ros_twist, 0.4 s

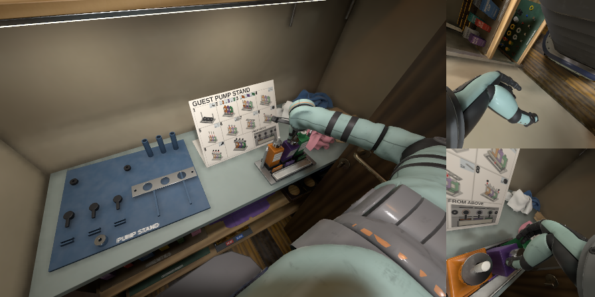R 377 -565 979, -1 0 -100, 43 -90 0, 42, tips 13 12 105, 20 67 105, 5 66 105. L 24 325 611, -48 23 -85, -86 5 50, 39, tips 13 -4 104, 12 -75 105, 6 -36 62. Base. Head -31 46. Camera 76 -43 1482, 57 -36 -74, -52 -85 2

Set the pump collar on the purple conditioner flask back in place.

right_twist: {linear: {x: 0.000, y: 0.000, z: 0.000}, angular: {x: 0.01, y: 0.00, z: 0.63}}
right_gripper: {position: 0.044}
right_thumb: {thumb_x: 0.003, thumb_y: 0.015, thumb_z: 0.000}
right_index: {index_x: 0.000, index_y: 0.000, index_z: 0.000}
right_middle: {middle_x: 0.000, middle_y: 0.000, middle_z: 0.000}
left_twist: {linear: {x: -0.001, y: 0.000, z: 0.000}, angular: {x: 0.00, y: 0.00, z: 0.00}}
left_gripper: {position: 0.039}
left_thumb: {thumb_x: 0.000, thumb_y: 0.000, thumb_z: 0.000}
left_index: {index_x: 0.000, index_y: 0.000, index_z: 0.000}
left_middle: {middle_x: 0.000, middle_y: 0.000, middle_z: 0.000}
cmd_vel: {linear: {x: 0.000, y: 0.000}, angular: {z: 0.000}}
head: {pan: 0.00, tilt: 0.00}
